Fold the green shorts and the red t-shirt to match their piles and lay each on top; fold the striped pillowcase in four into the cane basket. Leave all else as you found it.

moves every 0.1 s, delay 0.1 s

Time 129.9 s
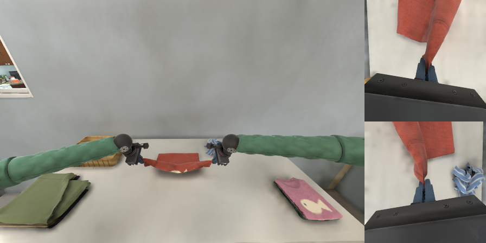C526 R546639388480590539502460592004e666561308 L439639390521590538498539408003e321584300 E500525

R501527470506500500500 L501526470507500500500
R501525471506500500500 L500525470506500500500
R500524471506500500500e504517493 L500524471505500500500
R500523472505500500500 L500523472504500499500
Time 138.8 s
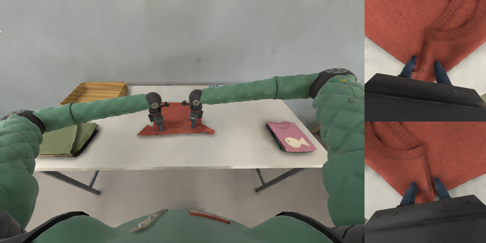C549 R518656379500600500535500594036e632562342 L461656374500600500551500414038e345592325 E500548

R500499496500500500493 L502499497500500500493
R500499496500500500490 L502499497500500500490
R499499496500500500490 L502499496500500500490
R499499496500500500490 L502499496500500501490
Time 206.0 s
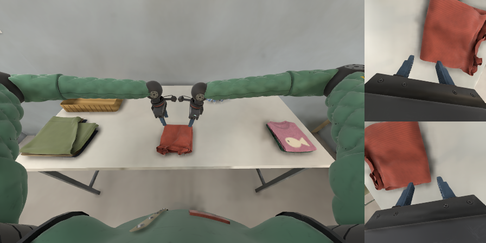C549 R510640370483598502509500600059e639557338 L474640373517598498492500400056e347558335 E500548

hold
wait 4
R499503499499500500497 L502504498499500501500
R497509499497500500493 L503509498498500501495
R497515499496500501500 L504514498496499500500
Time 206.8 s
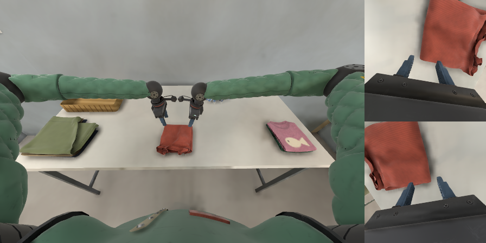C549 R510640371483598502509500600059e638557339 L474640373517599498492499400056e348558335 E500548

R497517499495500501496e492511505 L504517498496499500492
R498518498496500500500 L504518498496499500500
R498517498496500500500 L503517498496499500500
R500516498 L501515498e509508506
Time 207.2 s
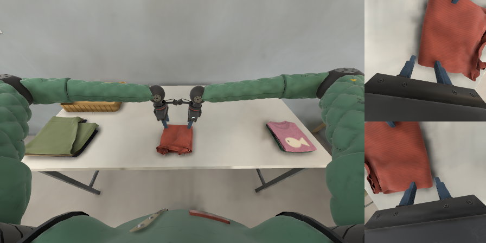C549 R508647370482598495509506599048e636561340 L475648372517598492493493400048e350563337 E500548

R500513499 L501512498e507505505
R501510499 L501510499e504507503
R500507499 L500508499
R500504499 L500505499
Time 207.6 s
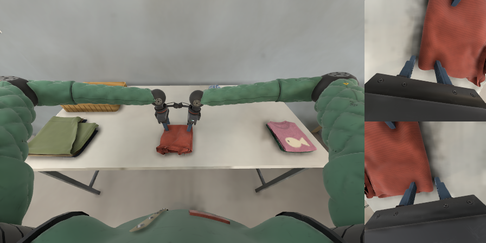C549 R508654370482598493508509599048e635564340 L475654372517598490493491401048e351565338 E500548

R500503499 L500503499
hold
hold
hold
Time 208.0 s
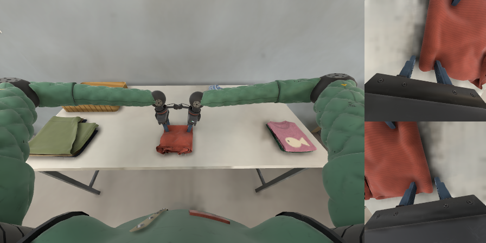C549 R508655370482598493509509599048e635565340 L475655372517598490493491401048e352566338 E500548

hold
hold
R500499500500500500493 L500499500500500500492
R500499501500500500486 L500499501500500500485
R500499501 L501499501
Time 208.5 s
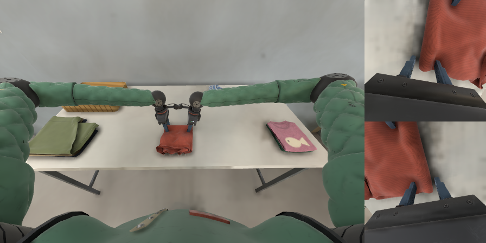C549 R508655370482598493509509599048e635565341 L475655372517598490493491401048e352566338 E500548

R500499501501500500491 L501499501501500500493
R501499501 L501500501
R501499501500500500492 L500500502500500500492
R501499502
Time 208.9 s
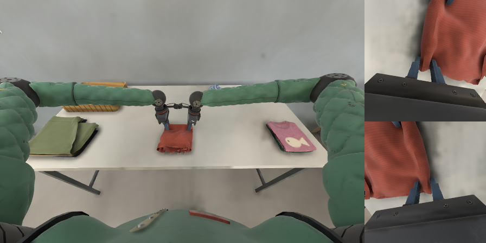C549 R508655371482598493508508599027e634565341 L476655373517598490493491401027e352566338 E500548

R500500502500500500492 L500499501500500501492
L501499501
R500499501500500500494 L501499501500500500494
R501499501500500500494 L500500501500500500494
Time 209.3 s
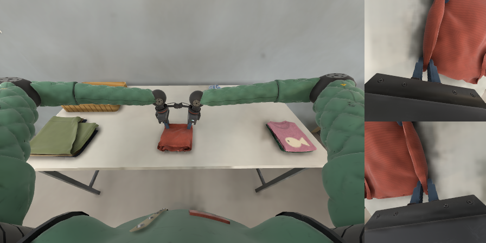C549 R508655372482598493509509599013e634565341 L476655374516598490493491401012e353566339 E500548

R501500501 L499500501
L500500501
hold
hold
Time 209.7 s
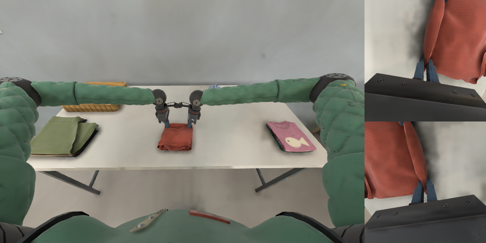C549 R509655373482598493509509599009e634565341 L476655375516598490493491401008e353566339 E500548

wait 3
R501497499502500500500 L500497498502500500500
R501493498503500500500 L500493498503500500500
R501487497504500500500 L500487496504500500500
R501481495505500500500 L500481495504500500500
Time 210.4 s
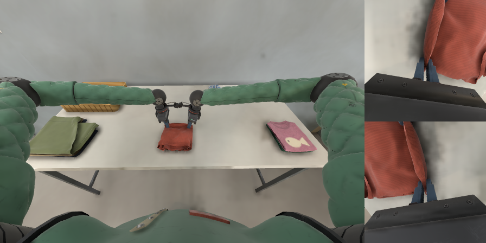C549 R509654373482598494509507599009e635565340 L476654374517598492493493400008e352565338 E500548

R501476493505500499500e502486500 L500476493505500500500
R501473491504500499500 L501473491505500500500
R501470489503499500500 L501470488e496486498
R500466486501499500500 L501466485e496483498
